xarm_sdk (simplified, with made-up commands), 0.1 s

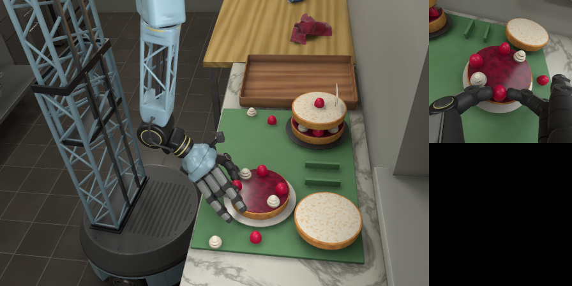R 567 -349 66, 72 5 -69, 17 -98 11, 24, tips 0 -26 158, 30 110 169, 0 21 160, -30 100 174. Camera 791 -1129 955, -25 70 -67, 96 26 -8
arm.set_servo_cartesian([566.6, -348.9, 66.2, 170.6, -45.5, 16.7])
arm.set_gripper_position(134)
arm.move_thumb(0.0, -26.4, 158.0)
arm.move_index(30.3, 109.9, 169.0)
arm.move_middle(0.0, 20.8, 160.5)
arm.move_ring(-30.3, 100.3, 173.8)

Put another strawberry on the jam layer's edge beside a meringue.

arm.set_servo_cartesian([566.5, -347.6, 73.0, 170.6, -45.5, 16.7])
arm.set_gripper_position(181)
arm.move_thumb(0.0, -32.4, 159.1)
arm.move_index(30.3, 110.9, 168.1)
arm.move_middle(0.0, 26.8, 160.5)
arm.move_ring(-30.3, 102.3, 172.8)
